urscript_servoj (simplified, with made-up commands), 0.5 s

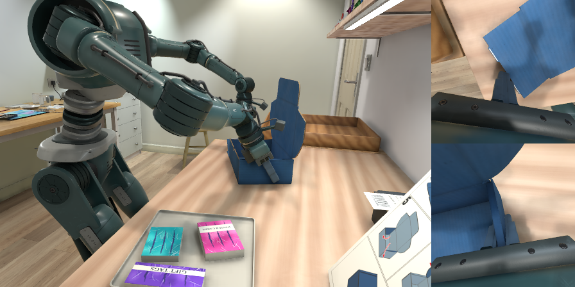R joints 62 32 -89 98 34 -69 74, 522 -107 24, 52 2 -86, 4 -100 0, 10. L joints 88 50 -114 92 88 -64 1, 476 279 40, 1 -2 -100, -67 -74 1, 0. Torso joints 414. Base. Camera 333 -884 345, 3 96 -28, 100 -2 2
right: servoj([1.0798, 0.5641, -1.5496, 1.7166, 0.5974, -1.2079, 1.2922])
right: rq_move(233)
left: servoj([1.5384, 0.8660, -1.9831, 1.6046, 1.5408, -1.1186, 0.0118])
left: rq_move(255)
set_torso([0.414])
set_base([0.000, 0.000, 0.0000])

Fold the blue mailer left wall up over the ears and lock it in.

right: servoj([1.0447, 0.5459, -1.5738, 1.6763, 0.5339, -1.1783, 1.3267])
right: rq_move(236)
left: servoj([1.5287, 0.8238, -1.8973, 1.6293, 1.6754, -1.0601, 0.0102])
set_base([0.000, 0.000, -0.0002])
